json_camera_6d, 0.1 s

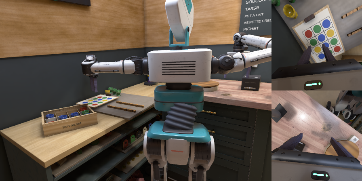R 693 -98 1230, 5 97 25, -97 -1 24, 128. L -340 -2 1462, 5 97 25, 59 17 -79, 50. Base. Camera 457, -5 -97 -25
{"right": {"position": [0.693, -0.098, 1.230], "rotation": [-0.239, 0.253, -0.937, -0.970, -0.012, 0.244], "gripper": 0.128}, "left": {"position": [-0.340, -0.002, 1.462], "rotation": [0.803, -0.187, 0.566, 0.594, 0.172, -0.786], "gripper": 0.050}, "base": [0.000, 0.000, 0.000]}

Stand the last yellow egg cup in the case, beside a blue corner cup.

{"right": {"position": [0.693, -0.098, 1.230], "rotation": [-0.239, 0.253, -0.937, -0.970, -0.012, 0.244], "gripper": 0.128}, "left": {"position": [-0.338, -0.004, 1.466], "rotation": [0.813, -0.180, 0.553, 0.580, 0.174, -0.796], "gripper": 0.050}, "base": [0.000, 0.000, 0.000]}
